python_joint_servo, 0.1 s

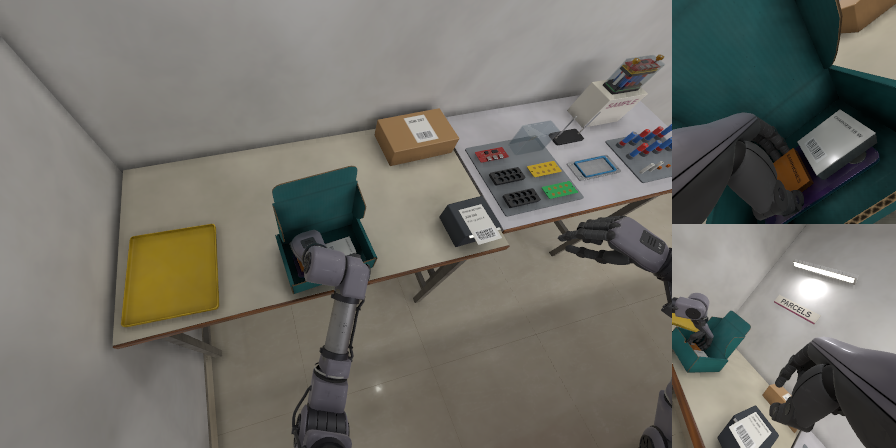R joints 24 24 116 77 -73 -29, 556 -175 1074, 32 52 -79, 41 67 61, 10, tips 15 29 125, 22 64 126, 5 44 74, -11 40 66, -27 38 59. L joints 10 9 104 -9 -81 29, 516 367 850, 0 0 -100, -87 -49 0, 47, tips 15 -14 124, 23 -76 125, 5 -76 125, -13 -76 122, -33 -72 109. Torso joints 438. Base. Camera 195 296 1634, 48 3 -88, 17 -98 5
right.servo_j([0.418, 0.420, 2.024, 1.341, -1.278, -0.511])
right.gripper.move(0.010)
right.move_thumb(0.015, 0.029, 0.125)
right.move_index(0.022, 0.064, 0.126)
right.move_middle(0.005, 0.044, 0.074)
right.move_ring(-0.011, 0.040, 0.066)
right.move_little(-0.027, 0.038, 0.059)
left.servo_j([0.174, 0.152, 1.811, -0.163, -1.422, 0.509])
left.gripper.move(0.047)
left.move_thumb(0.015, -0.014, 0.124)
left.move_index(0.023, -0.076, 0.125)
left.move_middle(0.005, -0.076, 0.125)
left.move_ring(-0.013, -0.076, 0.122)
left.move_little(-0.033, -0.072, 0.109)
torso.move(0.438)
base.move(0.000, 0.000, 0.000)

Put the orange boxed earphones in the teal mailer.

right.gripper.move(0.011)
right.move_index(0.022, 0.064, 0.125)
right.move_little(-0.027, 0.038, 0.060)
left.gripper.move(0.049)
left.move_thumb(0.015, -0.013, 0.124)
left.move_index(0.023, -0.077, 0.125)
left.move_middle(0.005, -0.077, 0.125)
left.move_ring(-0.013, -0.077, 0.122)
left.move_little(-0.033, -0.073, 0.109)
